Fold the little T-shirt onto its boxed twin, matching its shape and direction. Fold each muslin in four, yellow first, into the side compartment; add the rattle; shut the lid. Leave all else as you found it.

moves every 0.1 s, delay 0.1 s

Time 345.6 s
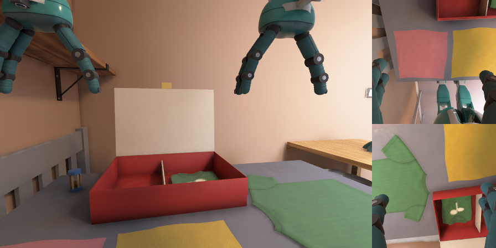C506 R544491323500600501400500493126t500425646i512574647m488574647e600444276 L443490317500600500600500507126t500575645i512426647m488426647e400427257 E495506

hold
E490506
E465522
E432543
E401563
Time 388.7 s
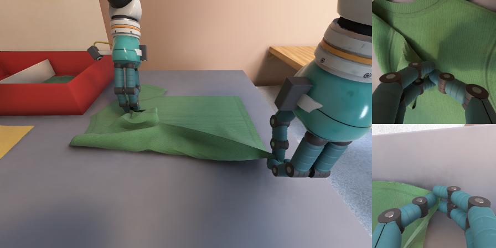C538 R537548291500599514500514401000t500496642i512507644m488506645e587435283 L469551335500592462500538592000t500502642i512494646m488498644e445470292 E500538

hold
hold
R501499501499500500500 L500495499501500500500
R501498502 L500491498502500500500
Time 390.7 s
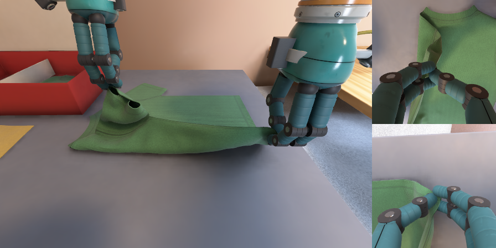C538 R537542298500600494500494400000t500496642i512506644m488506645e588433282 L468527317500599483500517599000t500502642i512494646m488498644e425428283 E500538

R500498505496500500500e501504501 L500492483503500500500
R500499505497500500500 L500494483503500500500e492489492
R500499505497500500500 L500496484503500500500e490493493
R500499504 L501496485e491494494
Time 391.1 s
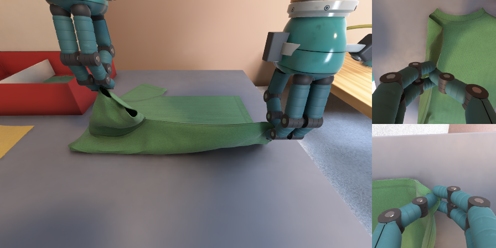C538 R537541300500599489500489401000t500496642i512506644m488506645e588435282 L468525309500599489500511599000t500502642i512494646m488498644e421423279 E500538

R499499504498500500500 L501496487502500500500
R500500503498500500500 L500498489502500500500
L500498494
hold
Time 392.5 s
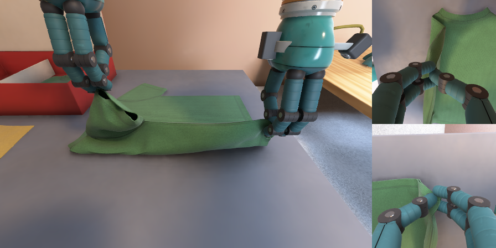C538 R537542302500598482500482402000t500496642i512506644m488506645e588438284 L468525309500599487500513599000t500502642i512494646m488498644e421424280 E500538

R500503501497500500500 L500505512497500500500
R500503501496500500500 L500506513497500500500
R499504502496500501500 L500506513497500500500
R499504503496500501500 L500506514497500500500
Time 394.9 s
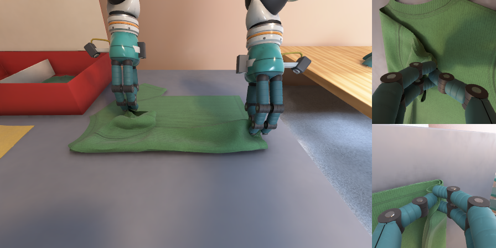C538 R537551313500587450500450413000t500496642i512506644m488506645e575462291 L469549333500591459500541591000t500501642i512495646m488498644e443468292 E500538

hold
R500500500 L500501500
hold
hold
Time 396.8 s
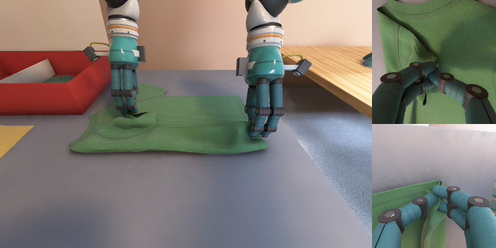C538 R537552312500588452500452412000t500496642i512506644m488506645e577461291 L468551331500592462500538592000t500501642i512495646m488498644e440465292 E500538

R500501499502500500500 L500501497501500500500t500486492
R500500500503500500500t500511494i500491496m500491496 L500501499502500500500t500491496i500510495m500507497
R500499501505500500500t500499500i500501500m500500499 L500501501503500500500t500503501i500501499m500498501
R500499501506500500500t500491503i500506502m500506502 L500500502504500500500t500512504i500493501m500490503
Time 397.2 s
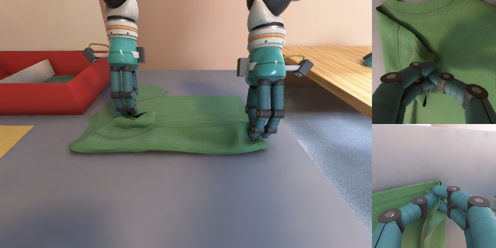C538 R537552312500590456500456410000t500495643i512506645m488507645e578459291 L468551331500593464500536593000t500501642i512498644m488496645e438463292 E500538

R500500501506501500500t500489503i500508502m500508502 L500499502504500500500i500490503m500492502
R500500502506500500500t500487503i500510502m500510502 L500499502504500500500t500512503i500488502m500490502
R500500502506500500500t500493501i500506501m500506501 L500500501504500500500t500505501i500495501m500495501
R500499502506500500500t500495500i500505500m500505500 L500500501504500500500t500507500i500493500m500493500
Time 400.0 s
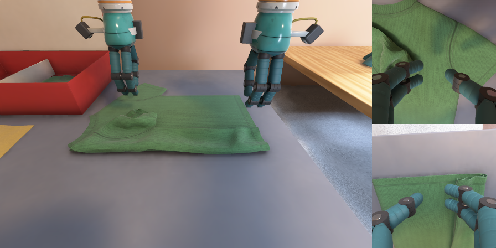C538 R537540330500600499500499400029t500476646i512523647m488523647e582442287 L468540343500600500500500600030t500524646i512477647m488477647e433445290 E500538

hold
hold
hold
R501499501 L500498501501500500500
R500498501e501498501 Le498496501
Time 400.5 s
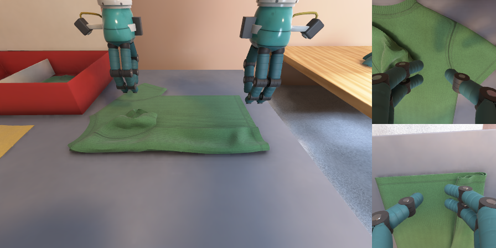C538 R537540330500600500500500400029t500476646i512523647m488523647e582441287 L468539344500600500500500600030t500524646i512477647m488477647e432445290 E500538

R500498501e504499503 L500498500e496497504
Re507502505 Le493499506
R501497501e510503504 L500497501e491498506
Re511505503 Le491501505
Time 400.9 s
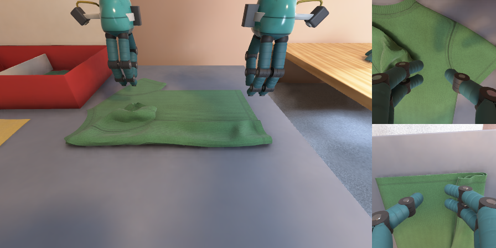C538 R536537328500600499500499400029t500476646i512523647m488523647e584439287 L468537342500600500501500600030t500524646i512477647m488477647e429441291 E500538

R500497500e510507503 Le491503504
R499497500e509509502 L500497501e492504503
R500501499e508511501 L500501500e492507503
Re507509500 Le494506501
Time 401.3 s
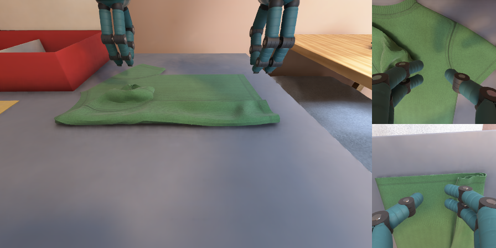C538 R534526330500600500499500400029t500476646i512523647m488523647e586433289 L466526344500600501501499600030t500524646i512477647m488477647e423433294 E500538

R500501500e505509500 L500500500e496507501
Re503507500 L500502500499500500500e497506501
hold
hold
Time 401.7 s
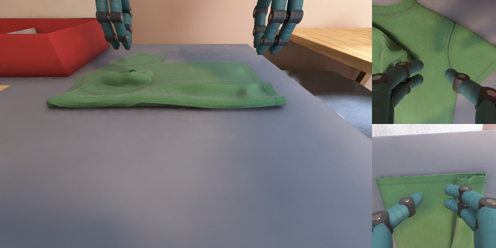C538 R534520332500600500500500400029t500476646i512523647m488523647e588430291 L466520346500600500500500600030t500524646i512477647m488477647e422429296 E500538

hold
L500502500
hold
hold
R500501505t500499500i500501500m500501500 L499501505t500501500i500499500m500499500
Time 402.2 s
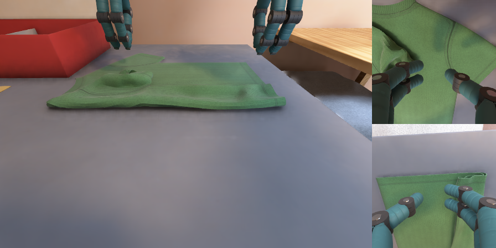C539 R535517332500600499499499400029t500476646i512523647m488523647e588426292 L466517347500600500501500600030t500524646i512477647m488477647e422426297 E500538

R499501510 L499501511
R499502513 L498502515
R499502515i500501500 L498502518
R498502516 L498502520
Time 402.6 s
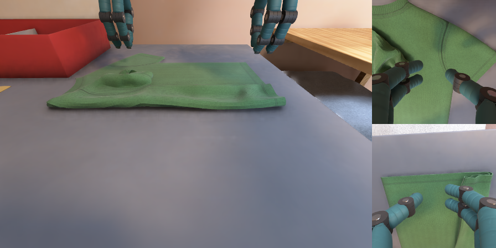C538 R534522337500600499500499400031t500475646i512523647m488523647e586432293 L465522352500600500500500600031t500525646i512476647m488476647e424433298 E500538

R498503518 L499502521
R498504519 L498504522
R498504519501500500500 L498505523
R498505518 L499506523
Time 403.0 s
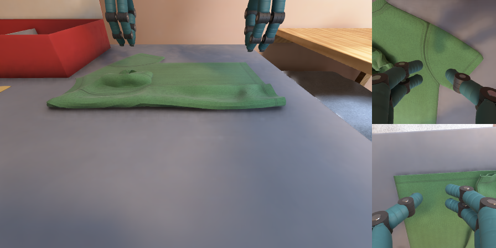C538 R534523344500600499500499400031t500475646i512524647m488524647e582436296 L465522360500600499500501600031t500525646i512476647m488476647e429441301 E500538

R499506517 L499507522
R499508516 L499508521
R499510515 L499510520
R499511514 L500511518
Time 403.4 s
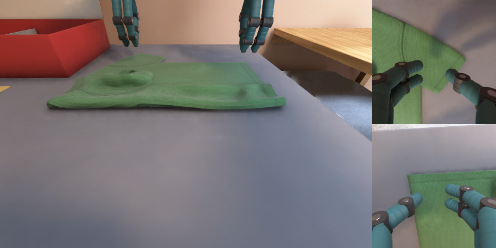C538 R533526352500600500500500400031t500475646i512524647m488524647e577441299 L464526370500600499500501600031t500525646i512476647m488476647e437451304 E500538

R500511512 L500511516
R499509510 L500509514
R500508508 L500508510
R500505504 L500505505
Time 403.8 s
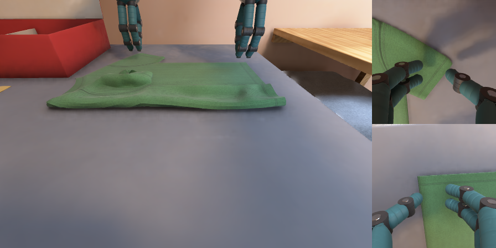C539 R533526357500600500499500400032t500475646i512524647m488524647e574441301 L465526377500600499501501600031t500525646i512476647m488476647e447459306 E500538

hold
R500500500
hold
hold
R500503500 L500503500
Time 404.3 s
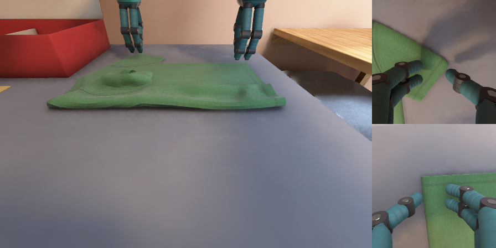C538 R533531357500600500500500400032t500475646i512524647m488524647e574446301 L464530377500600500500500600031t500525646i512476647m488476647e448464304 E500538

R501505500 L499505500501499500500
R501507500 L499507499
R501507500 L499506499
R501507499 L500506499
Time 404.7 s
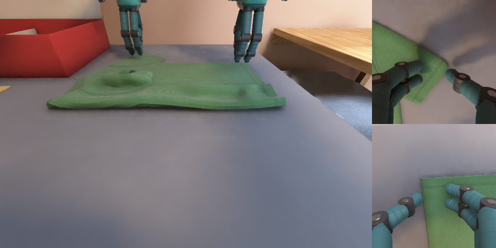C539 R534529358500600500499500400032t500475646i512524647m488524647e574443302 L464529378500600500501500600031t500525646i512476647m488476647e445460306 E500538

R501505500 L500505500
R501503500
L500502500
hold
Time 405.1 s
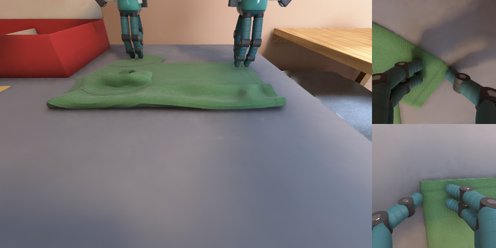C539 R534531357500600500499500400032t500475646i512524647m488524647e574444302 L464531377500600501500499600031t500525646i512476647m488476647e446460306 E500538

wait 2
R500502500 L500501500
R500503500 L500503500
R500504500 L500504500i500499500
R500503500 L500504500m500499500
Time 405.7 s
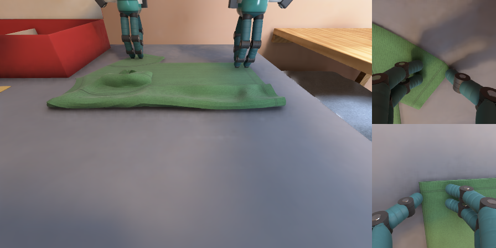C538 R534536357500600500500500400031t500475646i512524647m488524647e574448302 L464535376500600501500499600031t500525646i512477646m488477647e446465305 E500538

R500504500
R500504501m500501500 L500504500m500499500
R500504501
hold
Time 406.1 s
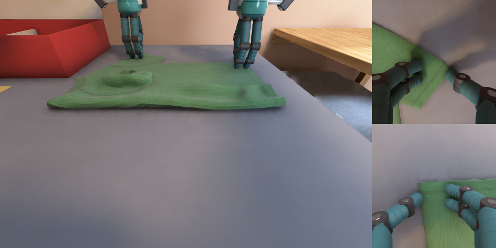C538 R534536357500600500500500400032t500475646i512524646m488524646e574449302 L464535376500600500499500600031t500525646i512477646m488477646e446465305 E500538

L500504501i500498501m500498501
R500504500500500500500t500501499 Lt500499500
R500503499t500505499i500498500m500498500 L500504500t500494499i500503500m500502500
R500503499t500503500i500497500m500497500 L500505499t500489496i500507498m500507498
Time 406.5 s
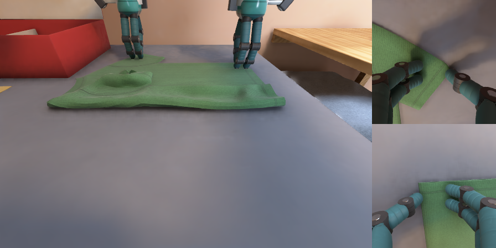C538 R533536357500600500500500400029t500476645i512523646m488523646e574449302 L464535376500600500499500600029t500524646i512477646m488477646e446465305 E500538

R500503499t500507498i500496499m500495499 L500504498t500482493i500513496m500513496
R500503498t500515495i500489497m500489497 L500504498t500480491i500516495m500516495
R500503498t500522490i500483494m500483494 Lt500485494i500513496m500513496
Rt500518492i500485495m500485495 L500501499t500491497i500509498m500509498
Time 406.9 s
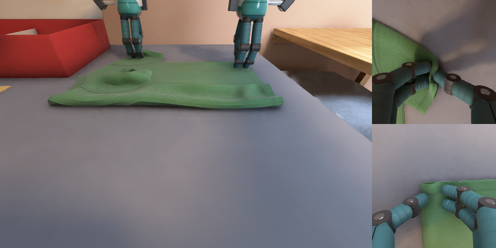C538 R533537356500600500500500400000t500495639i512510642m488510642e575449302 L464536375500600500500500600000t500505638i512491642m488491642e443463305 E500538

R500502499t500511496i500489497m500489497 L500501498t500496500i500505500m500505500
R500501498t500505499i500494499m500494499 L500502498t500497500i500504500m500504500
R500502498t500504500i500495500m500495500 L500503498t500497500
R501503498t500505499i500494499m500494499 L500504497m500504500
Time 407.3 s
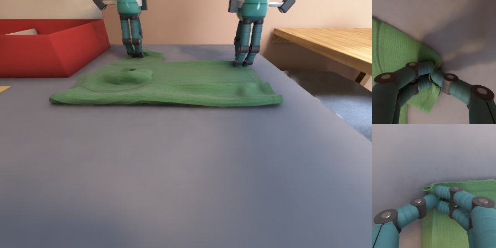C538 R533537355500600500500500400000t500495640i512508643m488508643e575448302 L464536375500600501499499600000t500505640i512492643m488492643e442461305 E500538

R501503497 Li500503500
R500504497t500507497i500493498m500493498 L499504497t500494498i500505499m500505499
R500504497t500508497 L499505497t500490496i500508497m500507497
R500504497t500510496i500491497m500492497 L500505497t500488495i500509497m500509497
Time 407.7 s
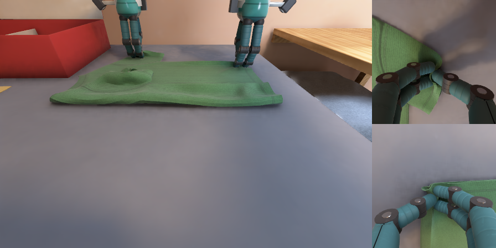C538 R533537354500600501500501400000t500495641i512507643m488506644e576448301 L464536374500600501499499600000t500506641i512493643m488493643e440460305 E500538

R500504497t500513494i500490496m500490496 L500505497t500487494i500510496m500510496
R500504496i500489495m500489495 L500504497t500486493
Rt500514493 L500505496i500511496m500511496
R501504497
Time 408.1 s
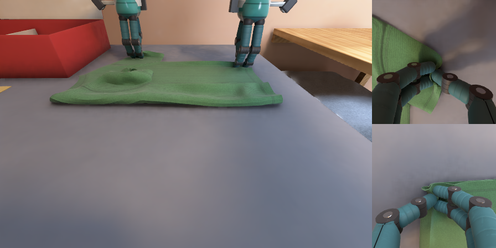C538 R533537354500600501500501400000t500495641i512507644m488506644e576447301 L464535373500600501499499600000t500505641i512494644m488493644e439458305 E500538

L499504497i500511495
Lt500485493i500511495m500511495
hold
Lt500485492
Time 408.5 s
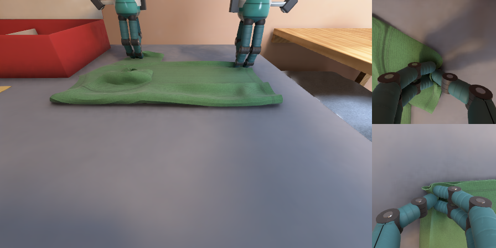C538 R533537353500600501500501400000t500496641i512507644m488506644e577447301 L464535372500600501499499600000t500505642i512494644m488493644e438458305 E500538

Lt500485492i500512495m500512495
hold
hold
Ri500488495 Lt500484492
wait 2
R501501498500500500500 L500500498m500513494
R501498498501500500500 L500496497500500501500i500513494
R501495498502500500500 L500491497501500501500t500484491
R500492499502500500500m500488495 L501486497502501500500
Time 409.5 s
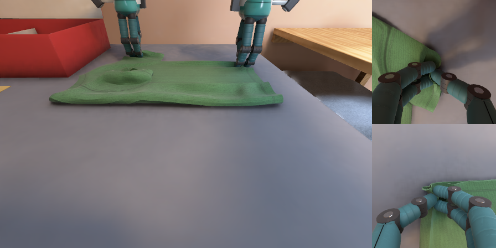C539 R534532353500600502499502400000t500496642i512507644m488506644e578442300 L464529372499600501500499600000t500505643i512494645m488493645e437451306 E500538

R500491499503500500500 L501484496
R500492498503500500500 L500485494501500500500
R500493498503500500500t500514492 L500484493501500500500
R500493498504500500500m500488494 L500483492502500500500
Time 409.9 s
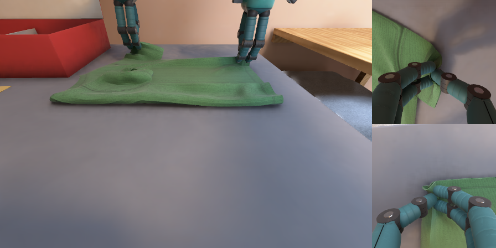C538 R534532352500600507500507400000t500496642i512507644m488506644e580442299 L464526369499600504500496600000t500505643i512494645m488493645e433447303 E500538

R500494497504500500500i500487494 L500483490502500500500
R500494497504500500500 L500483489502500500500
R500495497504500500500 L500483487502500500500
R500496497504500500500 L500484486503500500500
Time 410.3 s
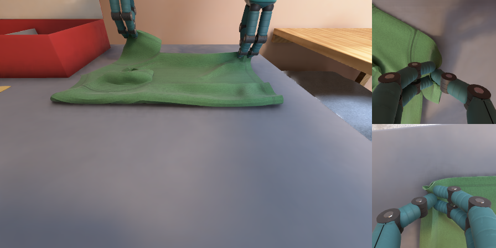C538 R534529351500599513500513401000t500496642i512507644m488506644e582438297 L464519364499600507500493600000t500505643i512494645m488493645e427438300 E500538

R500497496504500500500 L500485485503500500500
R500497496504500500500 L500486484502500500500
R501498496504500500500 L500488484502500499500
R500498496504500500500 L500489484503500499500
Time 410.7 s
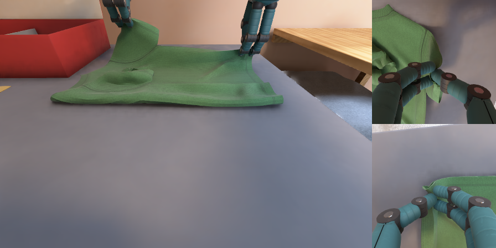C538 R534528349500598520500520402000t500496642i512507644m488506644e583435295 L464512357500599513500487599000t500505643i512494645m488493645e422429295 E500538

R500498496504500499500 L500491484503500500500
R501498497503500500500 L500492485503500500500
R501499497503500500500 L500494486503500500500
R501499497503500500500 L500495487503500500500
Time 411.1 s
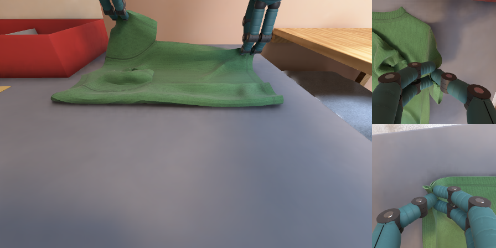C538 R534527348500597525500525403000t500496642i512507644m488506644e585433294 L464509350500598518500482598000t500505643i512494645m488493645e418423291 E500538

R500500497502500500500 L500496487502500500500e491494493
R500500497502501500500 L500497489502500500500e492497495
L500498494e494499497
hold
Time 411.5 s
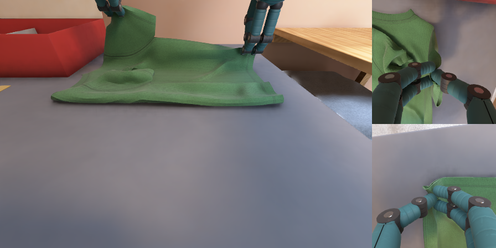C538 R534526347500596527499527404000t500496642i512507644m488506644e585432294 L464507347500598520500480598000t500505643i512494645m488493645e414421288 E500538

hold
hold
hold
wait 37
R500500500501500500500 L500501497501500500500
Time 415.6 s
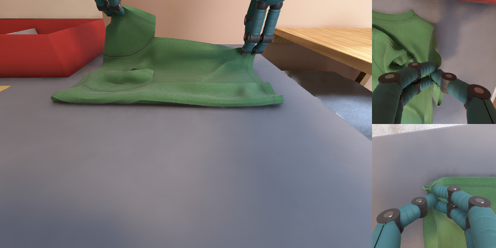C538 R534527347500596527499527404000t500496642i512507644m488506644e585432294 L464508347500598520500480598000t500505643i512494645m488493645e414421289 E500538

R500501499 L500501493
R500501498502500500500 L500501491502500500500
R500501498503500500500 L500501490
R501500498503499500500 L500502489502500500500
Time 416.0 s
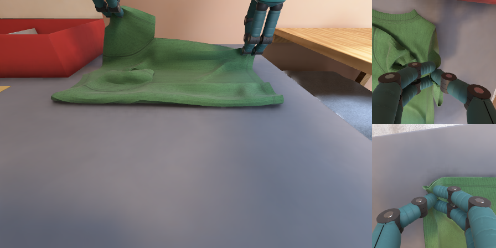C538 R534527346500596529500529404000t500496642i512507644m488506644e585432293 L464508344500597522500478597000t500505643i512494645m488493645e413419287 E500538

R501501498503499500500 L500503489502500500500m500514494e493500497
R500501498503500500500 L500504488502500500500e491502497
R500502497503500500500 L500505488502500500500e491502497
R500502497503500500500 L500505487502500500500e492502497
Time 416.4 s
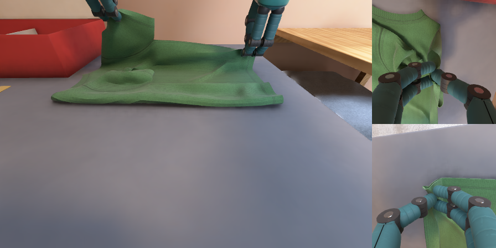C538 R534528345500594534500534406000t500496642i512507644m488506644e586431293 L464510338500597526500474597000t500505643i512494645m488493645e410420286 E500538

R500502497504500500500e498496499 L500505487502500500500t500483491e492503498
R500502497504500500500 L500507486502500500500e491505499
R500501497504500500500 L500507487502500499500e493504499
R501503496504500499500 L500510487502500500500i500514493
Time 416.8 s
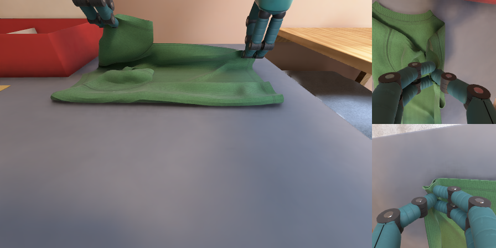C538 R534528344500592539500539408000t500496642i512507644m488506644e586429292 L464512333500596529500471596000t500505643i512494645m488493645e407421285 E500538

R501503496504500500500 L500510487503500500500m500515493
R501503496504500500500 L501511487503500500500
R501504496504500500500 L500511488502500500500
R500503496504500500500 L499512490502500500500
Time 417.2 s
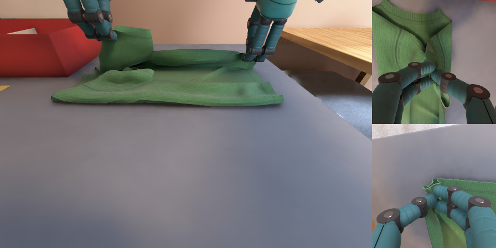C538 R534529343500589545500545411000t500496642i512507644m488506644e586430292 L464517327500594533500467594000t500505643i512494645m488493645e406421285 E500538

R500503496504500500500 L499512491502500500500
R500503496503500500500 L500511491
R500504496503500500500 L501511492501500500500
R500504496503500500500 L501511493501500500500
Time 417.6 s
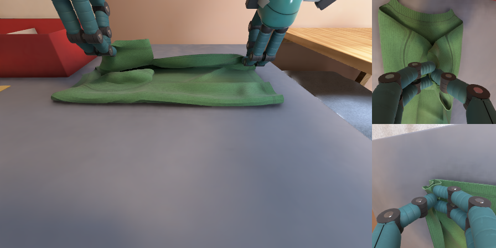C538 R534531341500587549501549413000t500496642i512507644m488506644e587432292 L464521324500594535500465594000t500505643i512494645m488493645e407423287 E500538

R500504496503500500500 L500511494501500500500t500483490
R500503497503500500500 L500510495501500500500e502502503
R500503496503500500500 L500509496501500500500
R500503496 L500508497
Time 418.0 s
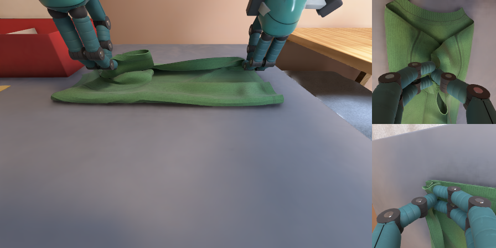C538 R534532339500585553501553415000t500496642i512507644m488506644e588434293 L464526322500593537500463593000t500505643i512494645m488493645e408425288 E500538

R500503497502500500500 L499507498501500500500
L500504499
L500502499
hold
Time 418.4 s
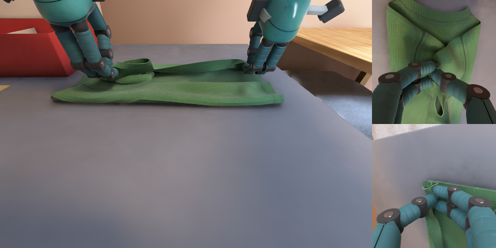C538 R534533339500584554501554416000t500496642i512507644m488506644e588434293 L464528321500593538500462593000t500505643i512494645m488493645e408427289 E500538

L500500500
hold
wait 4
R501500500497501500500t500510495i500491496m500491496e498494499 L500500500498500500500t500486492i500512494m500513494
R501500501494501500500t500508496i500492497m500493497 L500500500497500499500t500495497i500504498m500505498
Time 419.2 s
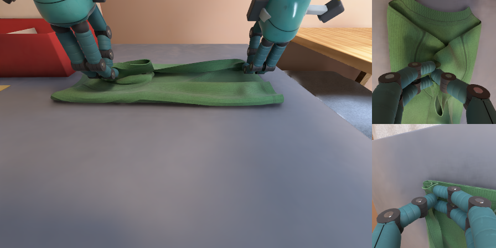C538 R534533339500585553500553415000t500496642i512507644m488506644e588434293 L464528321500593537500463593000t500505643i512494645m488493645e408426289 E500538

R500499502493501500500t500505498i500495498m500496498 L500499501496500499500t500506502i500496501m500497501
R500500501492500500500t500495502i500502501m500503501e500498499 L499500501496500500500t500510502i500493501m500494501
R500499501492500500500t500490503i500507502m500508502 L500500501496500500500t500512503i500491502m500491502
R500499501493500500500t500488504i500508502m500509502 L500500500496500500500i500494501m500494501
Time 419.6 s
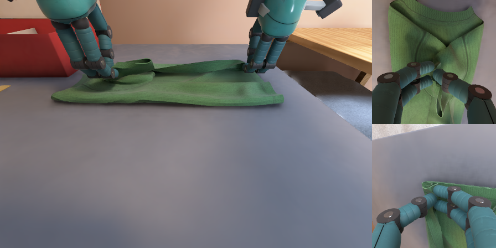C538 R534533339500590545500545410000t500494643i512508645m488508645e587432293 L464528321500595532500468595005t500511645i512490646m488489646e408427289 E500538

R499499501493500500500t500489502i500509501m500509501 L500499501496500500500t500505500i500495500m500495500
R500500501492500500500t500494501i500505501m500505501 L500500501496500500500t500503500i500496500m500496500
R500499501492500500500t500495500i500505500m500505500 L500500500496500500500t500503500i500496500m500496500
R500499501493500500500i500504500m500504500 L500500500496500500500t500503500i500496500m500496500
